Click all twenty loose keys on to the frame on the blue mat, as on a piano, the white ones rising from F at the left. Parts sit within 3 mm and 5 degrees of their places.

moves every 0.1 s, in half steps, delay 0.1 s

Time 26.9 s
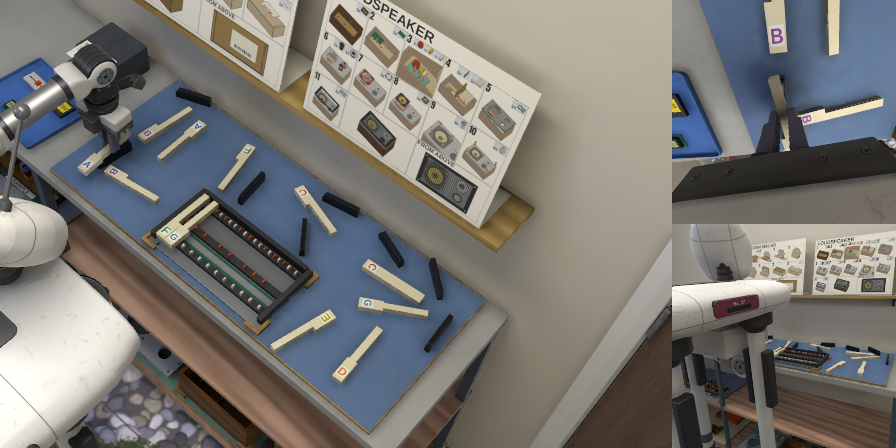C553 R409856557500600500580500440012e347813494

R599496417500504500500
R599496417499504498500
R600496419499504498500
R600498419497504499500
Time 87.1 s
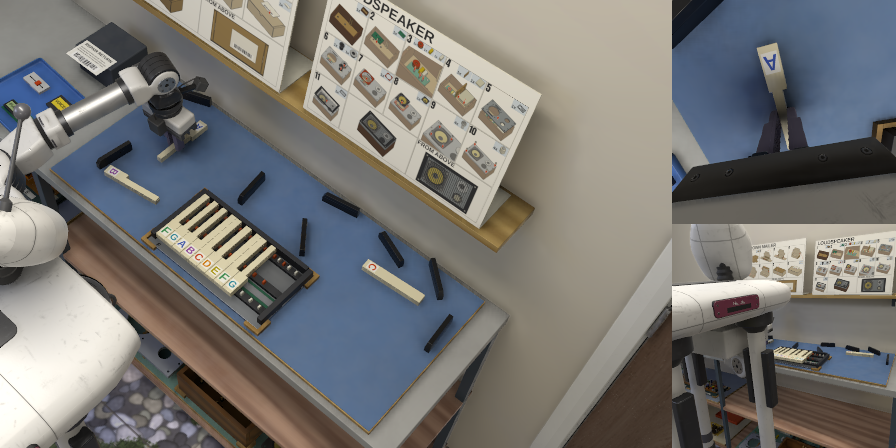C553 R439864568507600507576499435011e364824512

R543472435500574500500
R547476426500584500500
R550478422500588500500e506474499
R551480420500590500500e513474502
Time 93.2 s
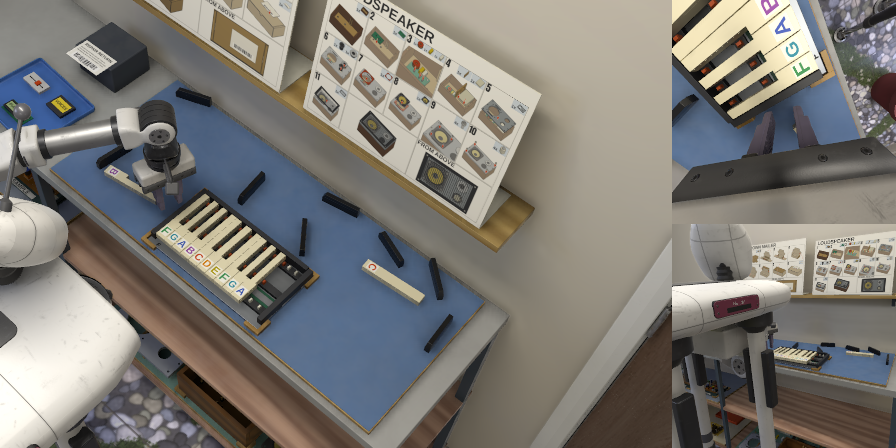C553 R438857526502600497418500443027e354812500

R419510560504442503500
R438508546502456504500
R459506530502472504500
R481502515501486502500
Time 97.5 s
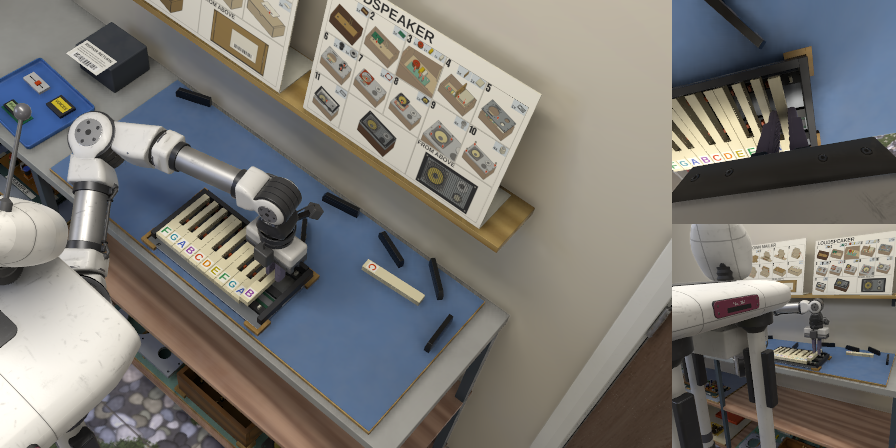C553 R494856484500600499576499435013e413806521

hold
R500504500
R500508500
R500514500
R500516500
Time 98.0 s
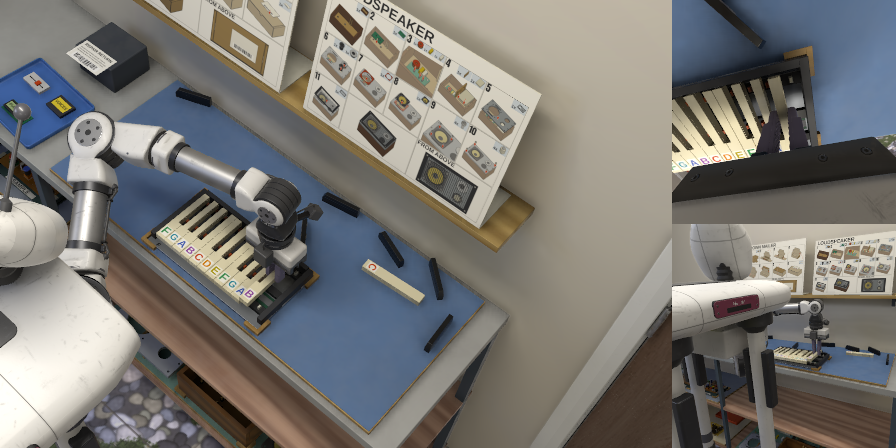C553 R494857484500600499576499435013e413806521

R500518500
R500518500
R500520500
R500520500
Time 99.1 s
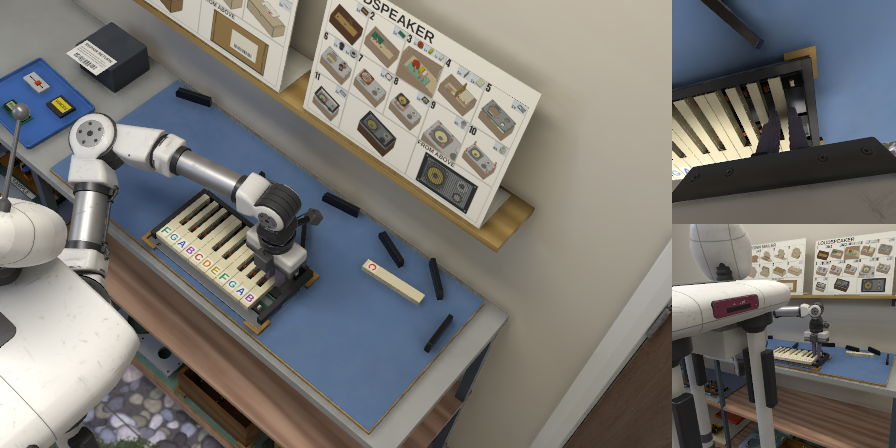C553 R494861484500600499576500435013e413808522

hold
hold
hold
hold
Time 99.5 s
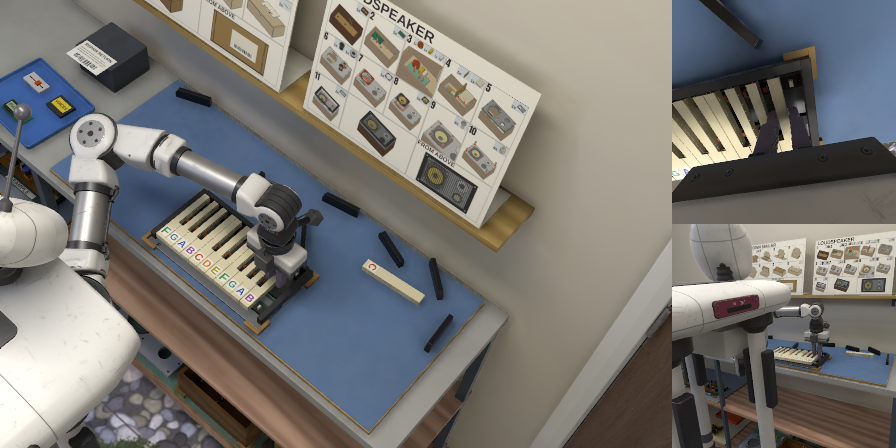C553 R495861484500600499576500435017e413808522

hold
R500486500
R502476499
R512476501502508499500
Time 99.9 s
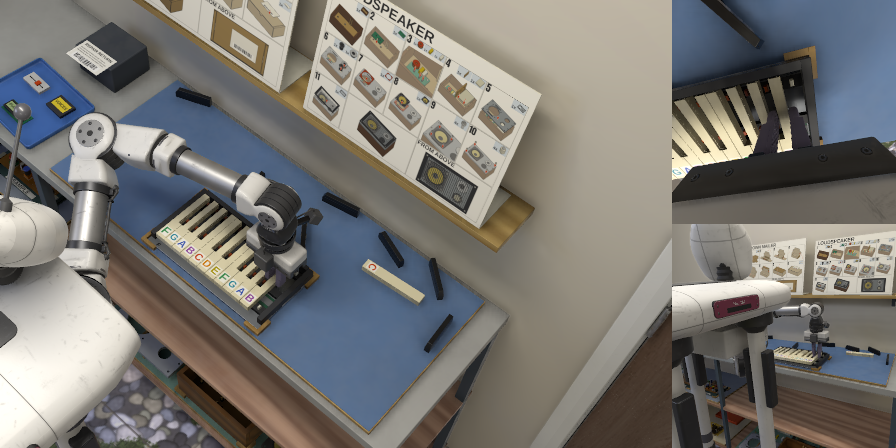C553 R494859484500600499576500435017e413807522

R527486500504520500519
R553494502509540500500
R578496502511556499500
R599498505514570497500
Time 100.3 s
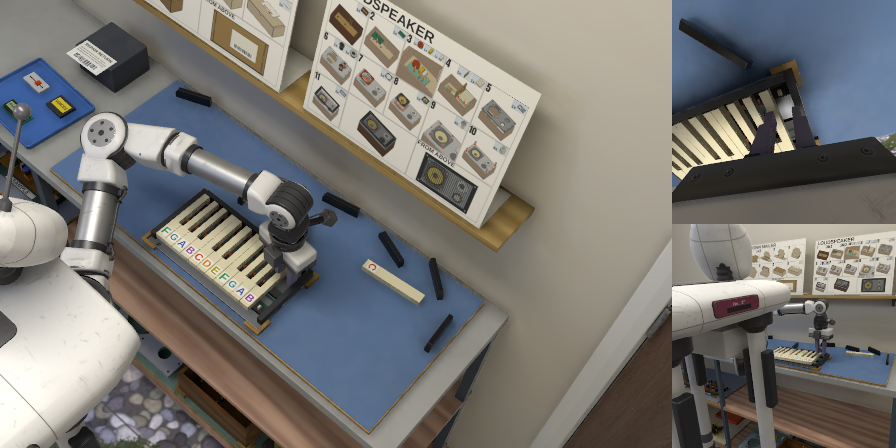C553 R502857484500600503562502422031e419806521

R608500504515578494500
R612502503514582493500
R612504503513582491500
R612504503511582487500
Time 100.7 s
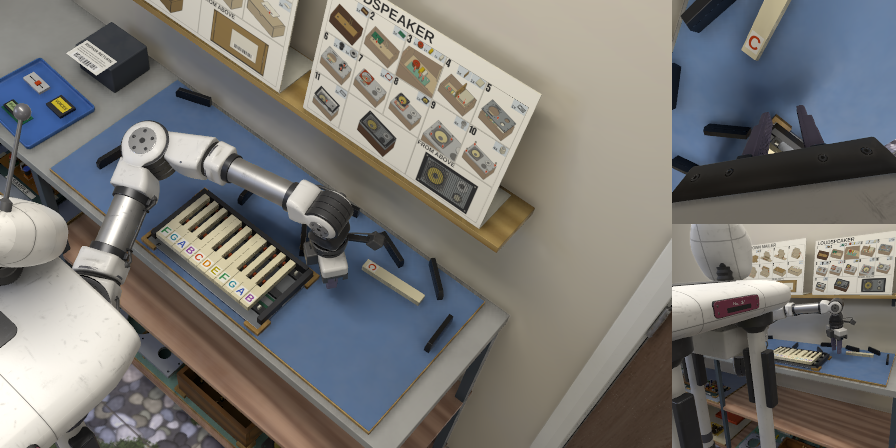C553 R526857485509599511507510401036e440809518

R611502505510582486500
R607502505508578485500
R599502505508572485500
R576502503505556488500
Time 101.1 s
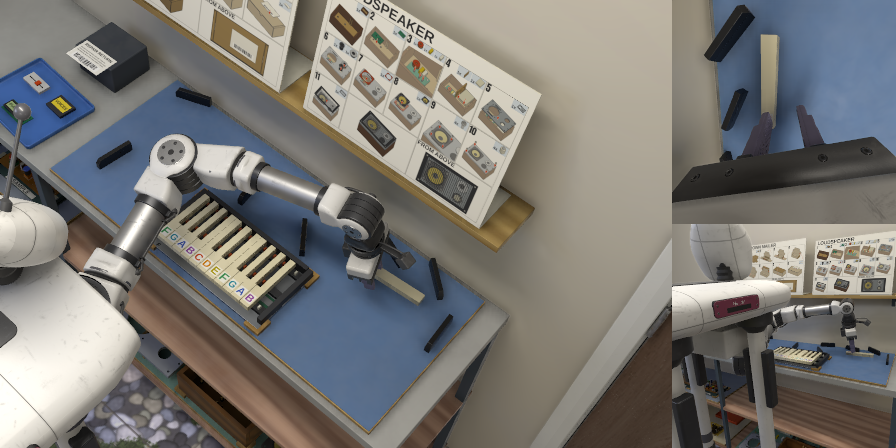C553 R545858485522597508462516409036e449813516

R551500503503540492500
R526500502500520496500
hold
R502500499501500497500
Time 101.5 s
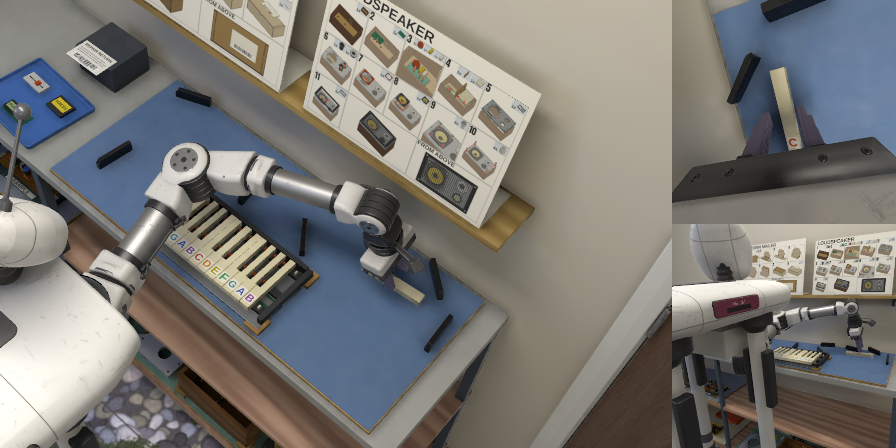C553 R554858486527596504442520421036e454817514

hold
hold
R501508502496500502500
R501516502495500503500
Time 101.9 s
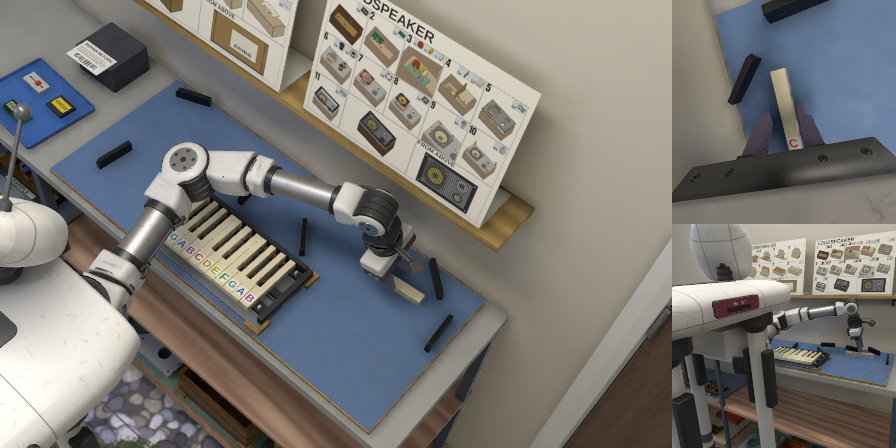C553 R554858486528596504442521421036e454817514

R501524502489500508500
R500526500482500514500
R500522500479500516500
R500514500481500515465
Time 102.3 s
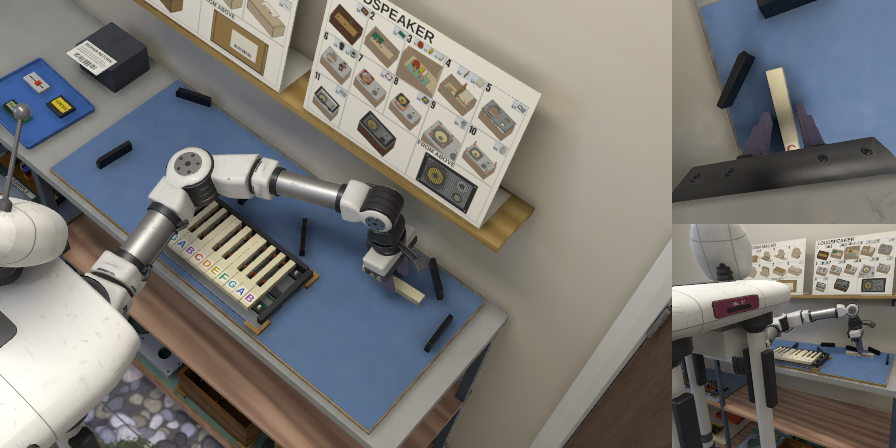C553 R554863486522598495441509420036e456820514

R500506500487500509500
hold
hold
hold
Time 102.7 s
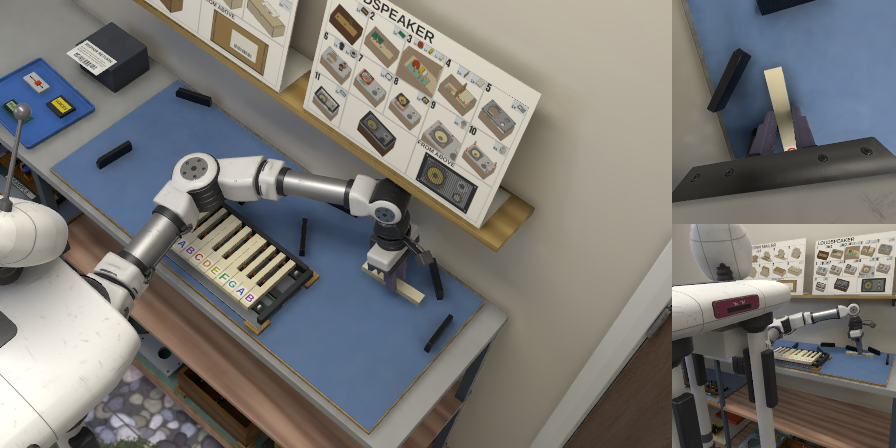C553 R554864486516598487441500419022e458823513

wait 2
R500498500504500495500
R497494499510498493500
R486486498515490490500
R470478498514478488500
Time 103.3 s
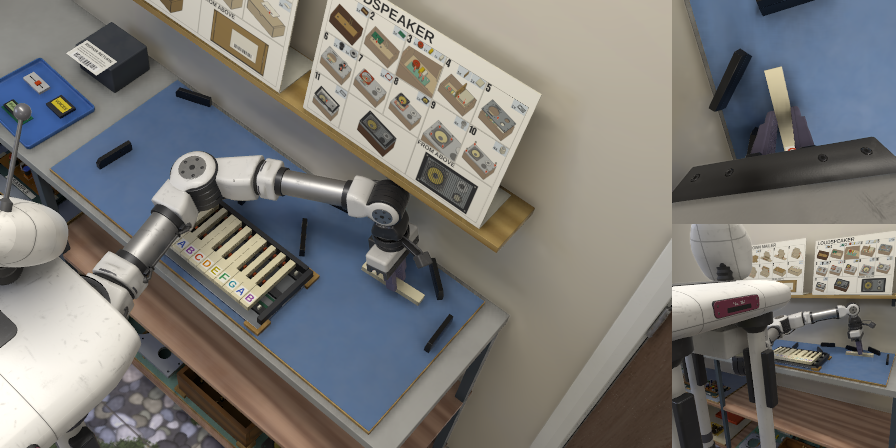C553 R554864486519598490441503419021e457822514

R444470493506460490500e444476522
R423464491497444495500e433474523
R406466488492432497500e426472523
R399472487489426497500
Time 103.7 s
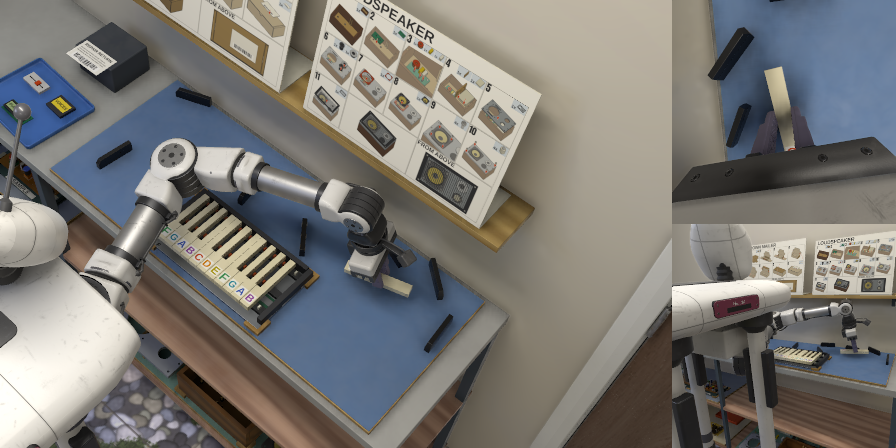C553 R544858485526597501464511408021e447817518

R396482487488422499500
R394490487489420501500
R392496487490420503500
R392502487490420503500
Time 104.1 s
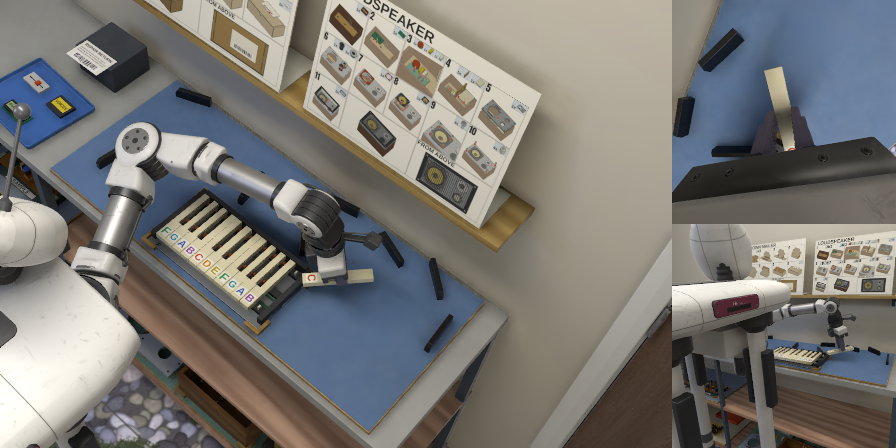C553 R524854482525596509515505401021e431811521

R396506487490422503500
R403508487491428505500
R426506491494444505500
R452504494496462505500
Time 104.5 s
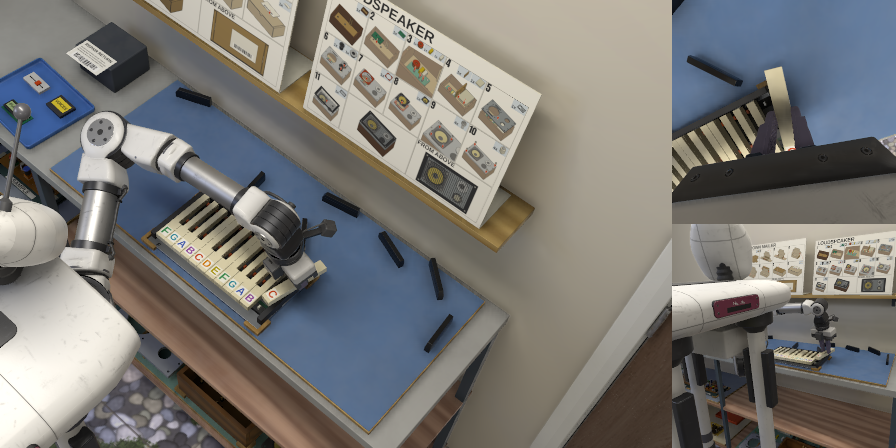C553 R503855480518597514563500423021e417804521

R476504497
R490502498498494501500
hold
hold
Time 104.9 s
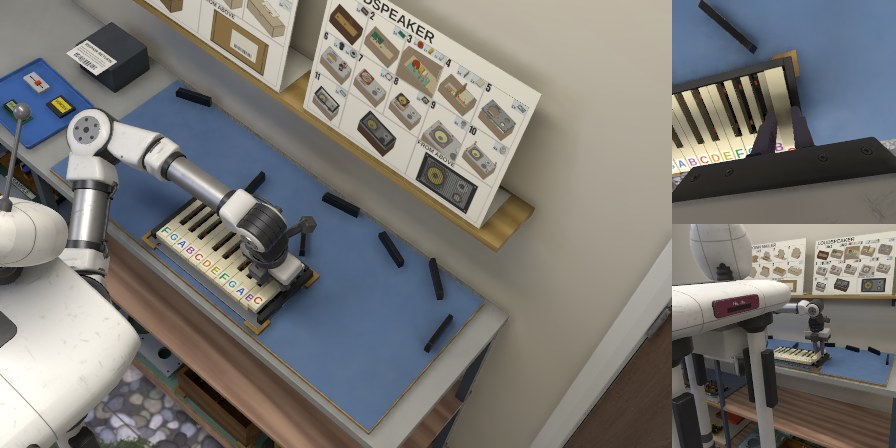C553 R496855479513598515576500434021e413802520

R503504501
R503508501
R500514500
R498516501
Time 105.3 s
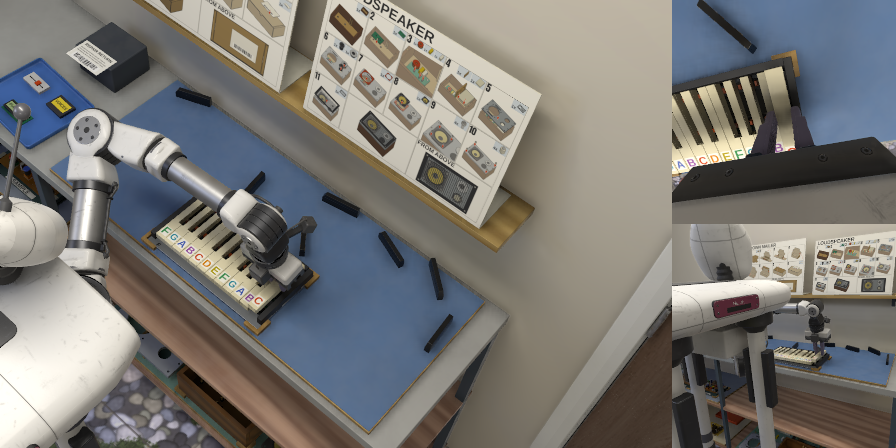C553 R496856479513598515576500435021e414802520

R498516501
R500512500
hold
hold
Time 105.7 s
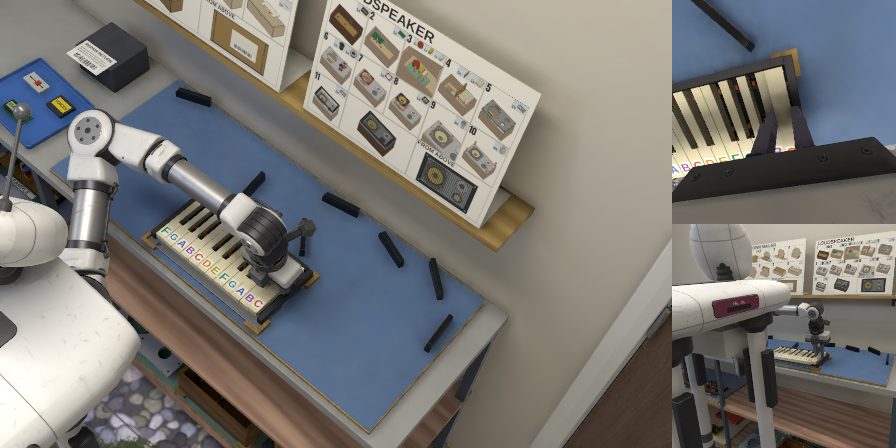C553 R496859479513598515576500435021e414803520

R500502500500500500510
R500502500500500500503
hold
hold
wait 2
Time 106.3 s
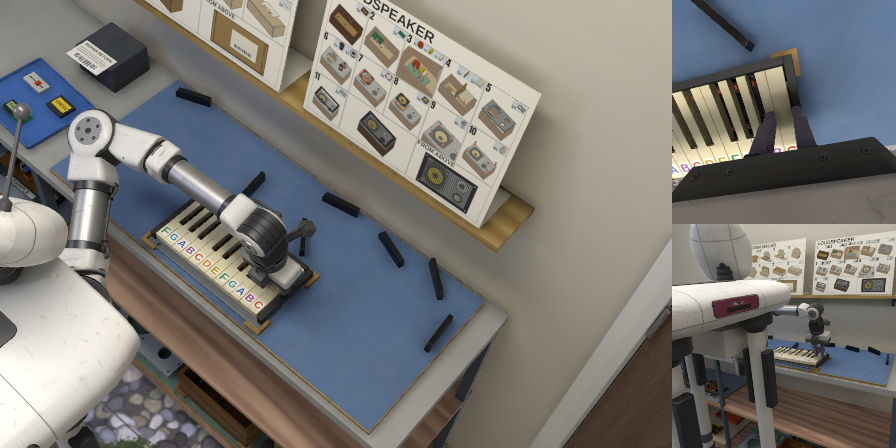C553 R496859479513598515576500435024e414803520

hold
R500494500
R502488499
R511490490e518500500
R518496479e536514504
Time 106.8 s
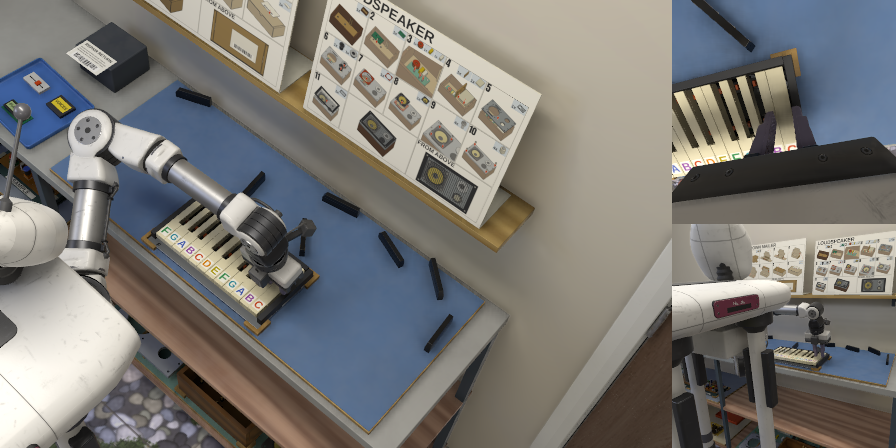C553 R496858479513598515576500435024e414803520

R515506481e536526508
R509512491e523532510
R502516499
R502520499
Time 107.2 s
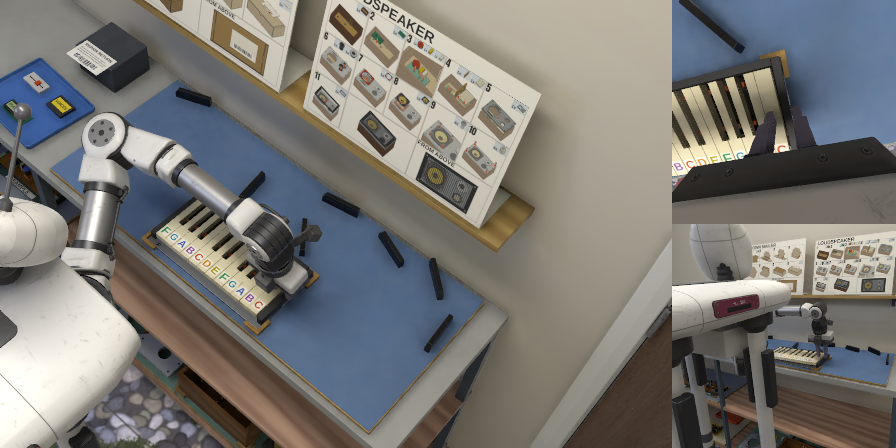C553 R499858476513598515576500435024e420807521

hold
hold
R500502500
R504492498
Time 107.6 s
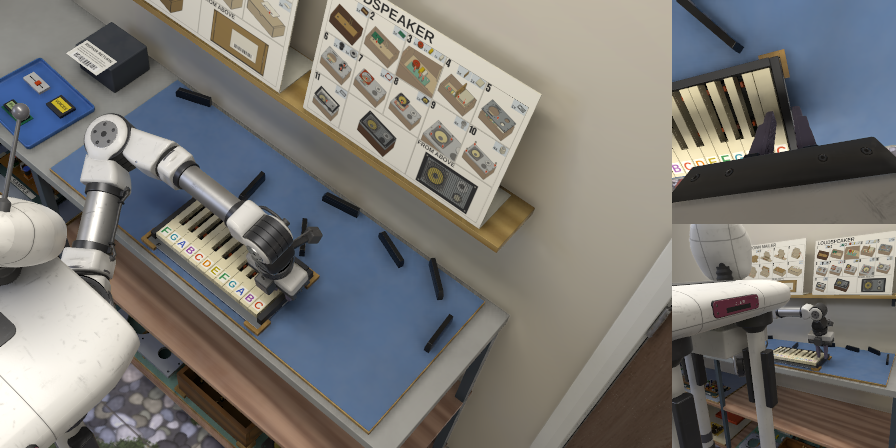C553 R499859476513598516576500435024e420808522

R516488496
R536488490
R570494484498498501500
R602498476496496502500
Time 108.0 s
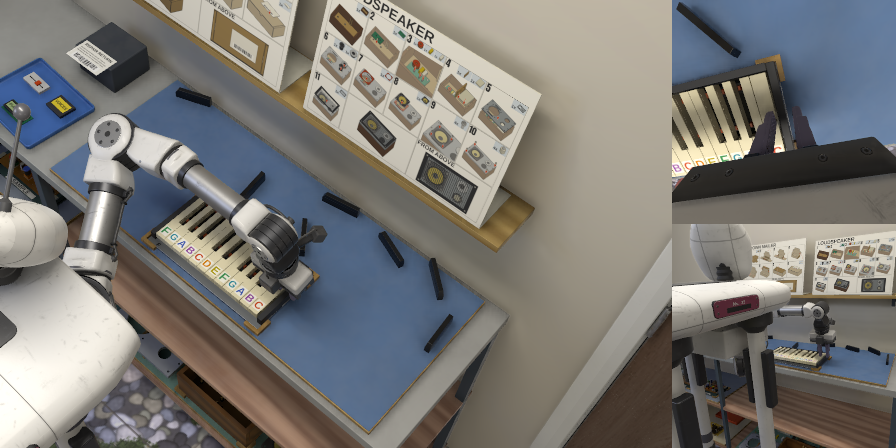C553 R504857475513598515576500435024e427806520

R626500473496496502500e621500468
R634502471496496502500
R635502470496496502500
R637502469496496502500
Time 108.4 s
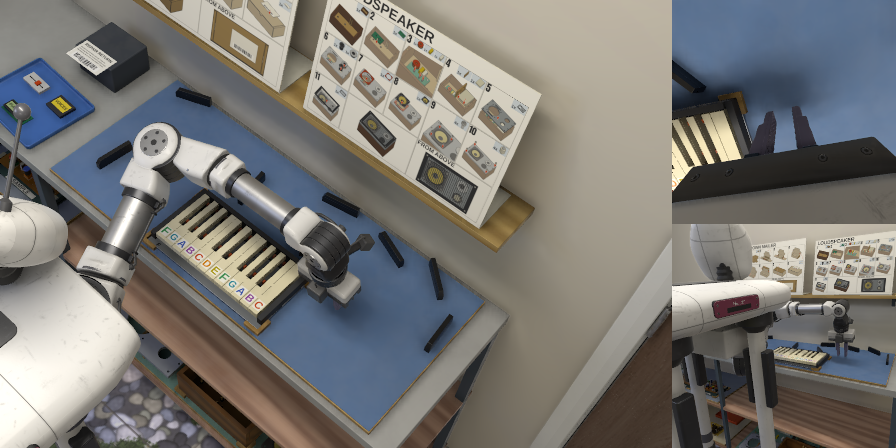C553 R528857469510599513578500437024e452806512

R637502469496496502500
R638504471496496502500
R634502471498496501500
R626502473497496499500
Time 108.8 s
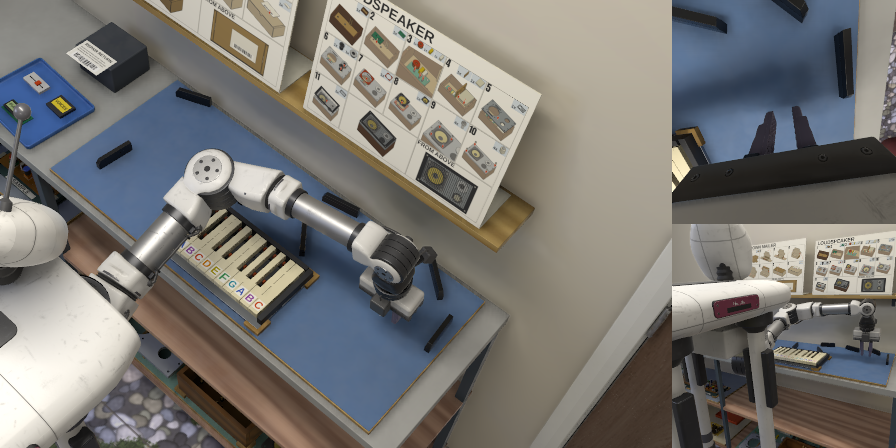C553 R552858464507599511579501439024e469808501

R597502479497498499500
R565502486
R533500494
hold
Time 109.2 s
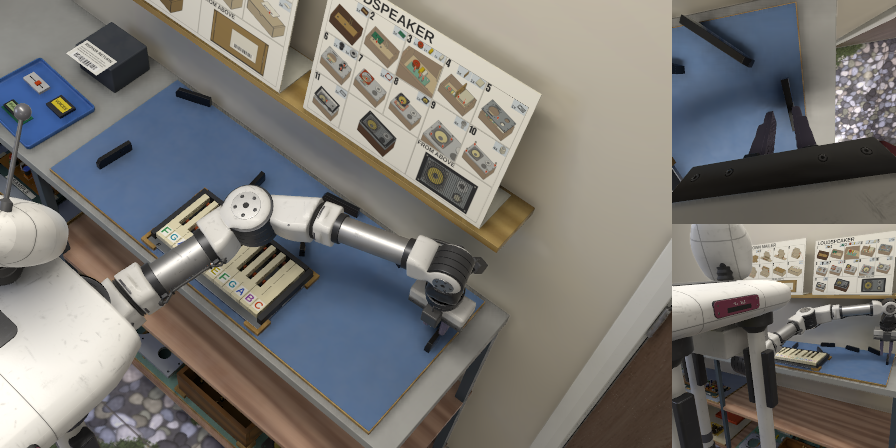C553 R572859459506599509580501440024e484811485

hold
hold
hold
R500508500498500501500
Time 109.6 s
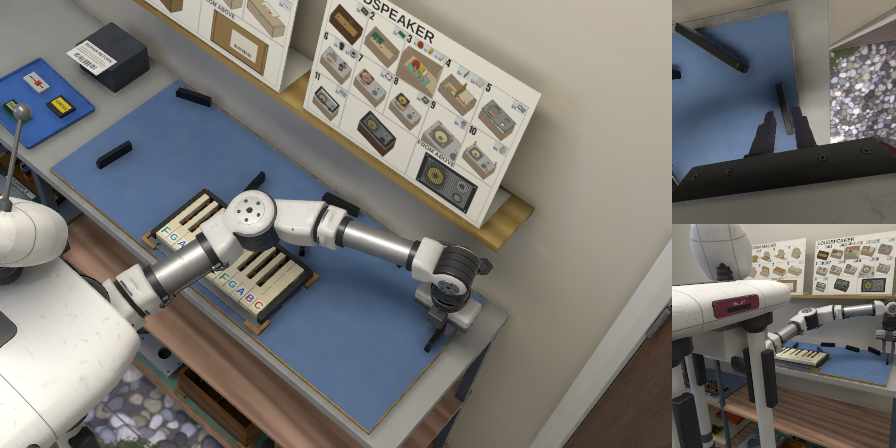C553 R574859459507599510580500440024e485811484

R502516499
R503522501497500504500
R502518499498500501476
R500512500
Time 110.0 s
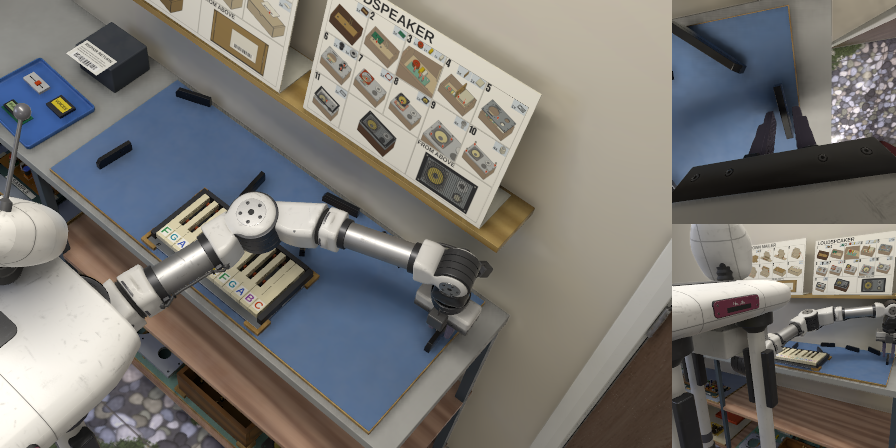C553 R574862459506600508580501440024e486813484

R498504501500500500500
R500500500
hold
hold
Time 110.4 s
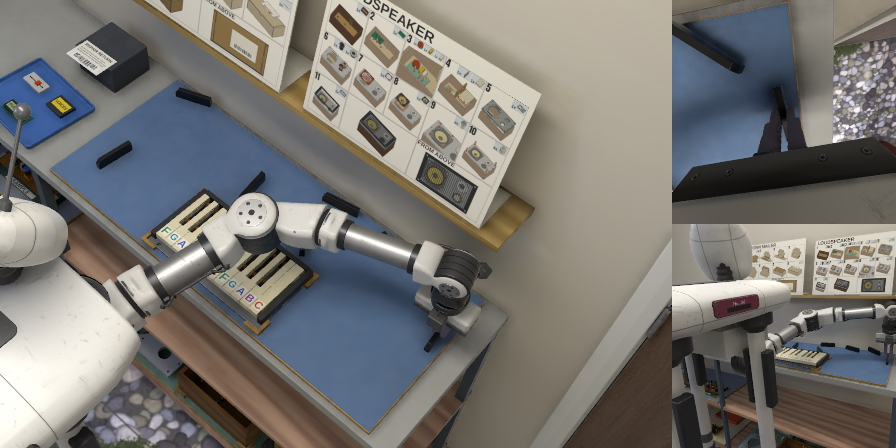C553 R574863459505600508580501440009e486814484

R498498501
R495492503
R486482507502500499500
R461474520502502499500
R432472538502502499500
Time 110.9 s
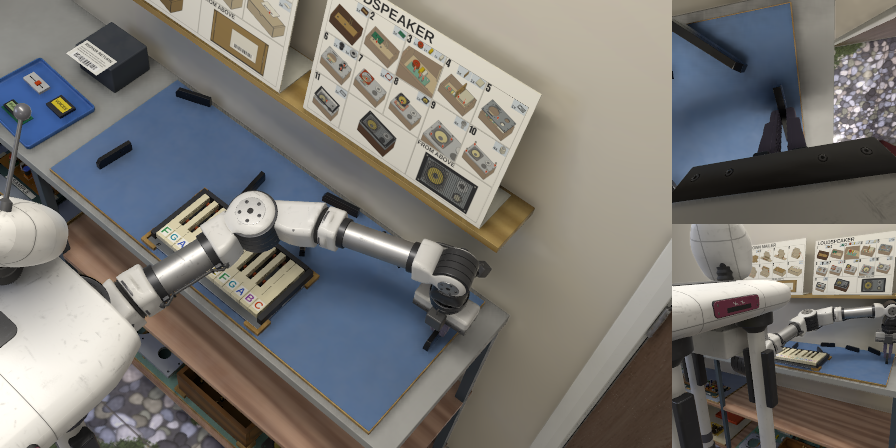C553 R573861460506599509580501440009e485813485

R405478552
R388482558500502500500e403488591
R380484560e392490588
R378484564
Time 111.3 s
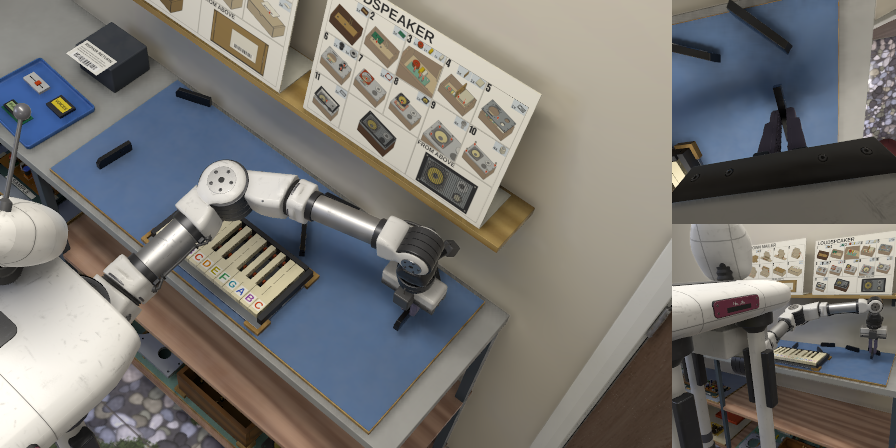C553 R556856469507599510579500439009e470808500

R378486564499502503500
R378486564
R379486563
R379488563
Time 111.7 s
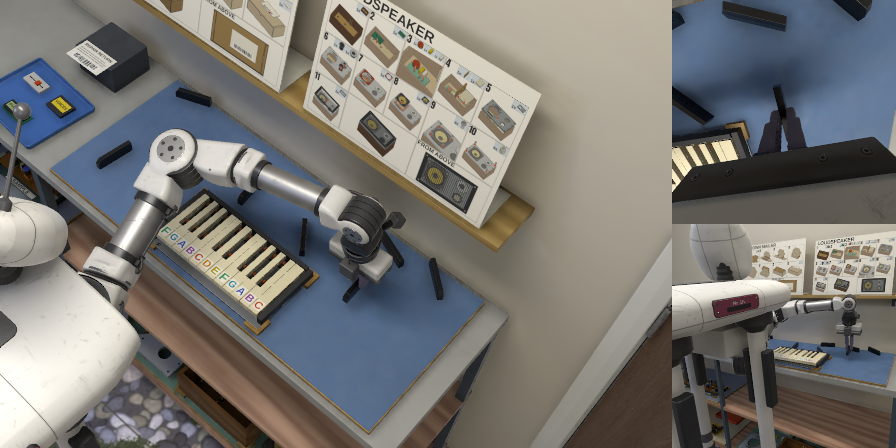C553 R532853481507599509578500438009e447806514

R378492564498502501500e371514533
R376496565e367522526
R376498565499502503500
R378498564499502503500
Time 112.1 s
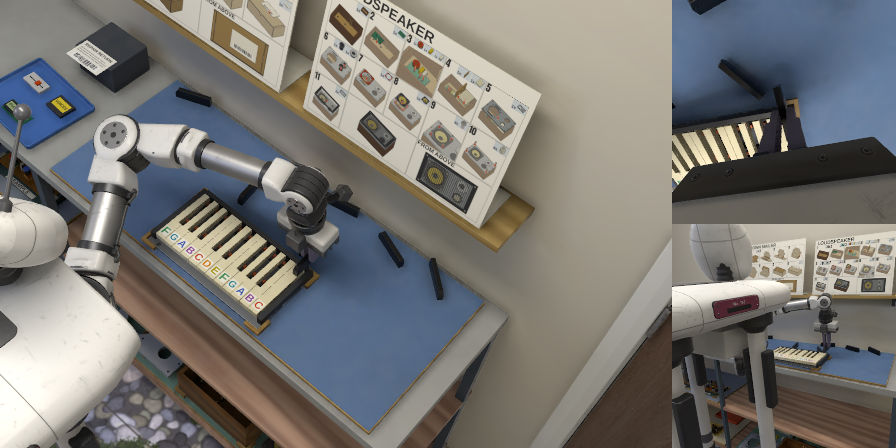C553 R505851495508599508578499437009e414809522

R378500564
R377500566498502501500e361514480
R378500564e360502465
R379500563499502503500
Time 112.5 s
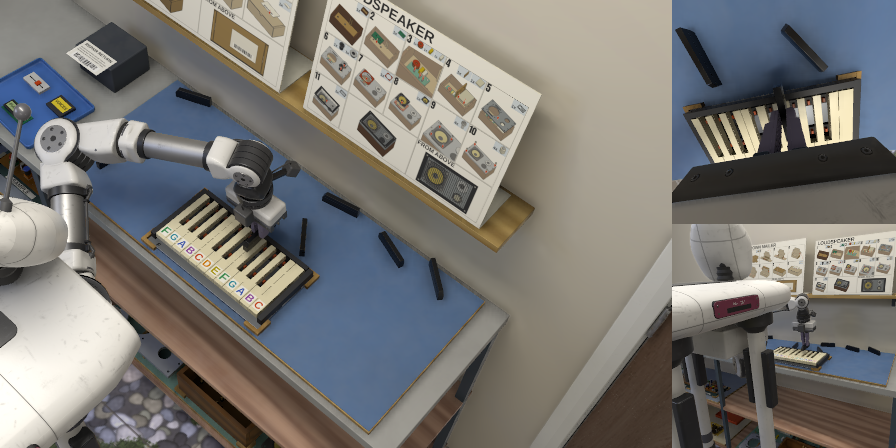C553 R483851507507599508577499436009e393812521

R385506560499502503500
R394510555e394506447
R417510543500502500500e418496450
R445506529e448498466
